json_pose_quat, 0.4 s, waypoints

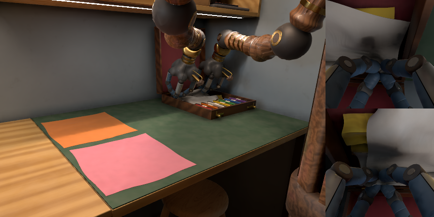R 828 -331 53, 45 3 -89, 51 81 28, 9, tips 0 -16 176, 12 -1 175, -1 13 175, -11 1 174. L 796 -151 51, 45 -2 -89, -72 59 -38, 9, tips 0 15 177, 13 0 176, 0 -13 176, -14 -1 177. Base. Camera -223 471 324, 84 -46 -28, -47 -88 3
{"right": {"position": [0.828, -0.331, 0.053], "rotation": [0.213, 0.295, 0.928, 0.086], "gripper": 0.009, "thumb": [0.000, -0.016, 0.176], "index": [0.012, -0.001, 0.175], "middle": [-0.001, 0.013, 0.175], "ring": [-0.011, 0.001, 0.174]}, "left": {"position": [0.796, -0.151, 0.051], "rotation": [0.203, -0.440, 0.867, -0.113], "gripper": 0.009, "thumb": [0.000, 0.015, 0.177], "index": [0.013, 0.000, 0.176], "middle": [0.000, -0.013, 0.176], "ring": [-0.014, -0.001, 0.177]}, "base": [0.000, 0.000, 0.000]}

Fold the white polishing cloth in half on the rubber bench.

{"right": {"position": [0.811, -0.334, 0.082], "rotation": [0.249, 0.294, 0.917, 0.108], "gripper": 0.000, "thumb": [0.000, -0.012, 0.174], "index": [0.007, 0.000, 0.172], "middle": [0.000, 0.006, 0.171], "ring": [-0.008, 0.000, 0.172]}, "left": {"position": [0.778, -0.155, 0.079], "rotation": [0.241, -0.427, 0.860, -0.138], "gripper": 0.000, "thumb": [0.000, 0.011, 0.175], "index": [0.008, 0.000, 0.173], "middle": [0.000, -0.008, 0.173], "ring": [-0.008, 0.000, 0.173]}, "base": [-0.001, 0.001, 0.000]}
